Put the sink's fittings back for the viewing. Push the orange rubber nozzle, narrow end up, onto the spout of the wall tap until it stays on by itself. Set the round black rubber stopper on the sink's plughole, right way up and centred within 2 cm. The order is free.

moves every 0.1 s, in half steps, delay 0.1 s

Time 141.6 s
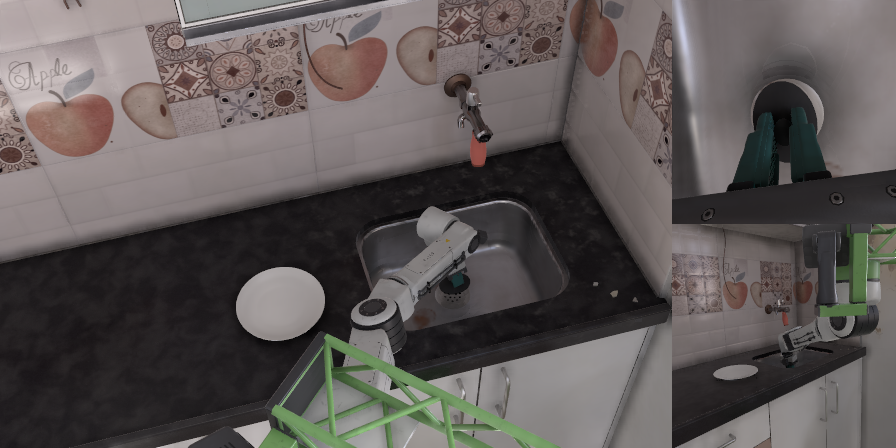C550 R544911553522597509536500407016e497837471

R500522500e490534502
Re490520504
hold
R500498500500502500500
hold
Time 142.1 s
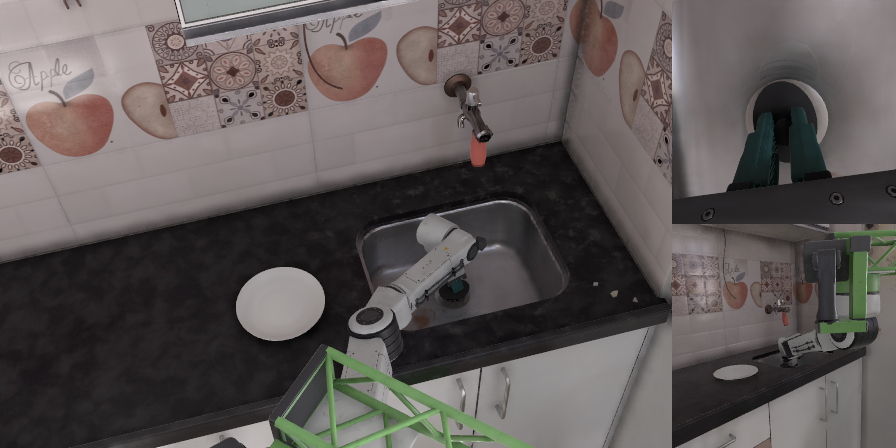C550 R544916553522597509536500407016e495843472

hold
hold
R502504500
R502508500
R504510498
R502510498
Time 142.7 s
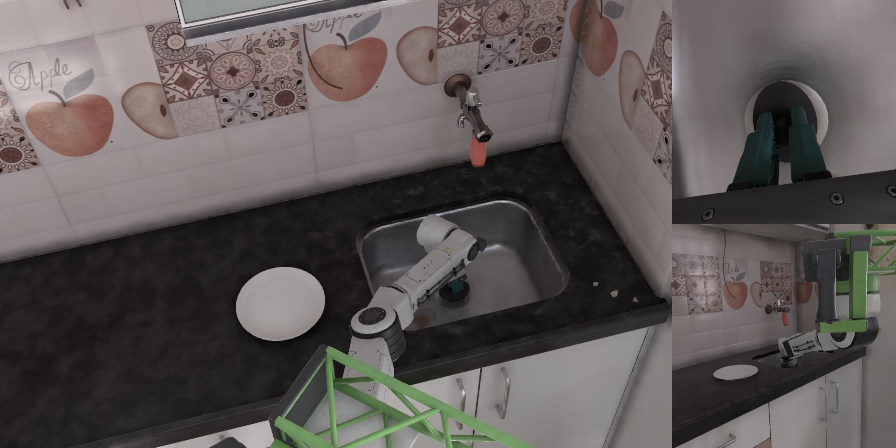C550 R545917553522597508535500406016e496843472

R500512500
R500512500
R502510500
R500500500
hold
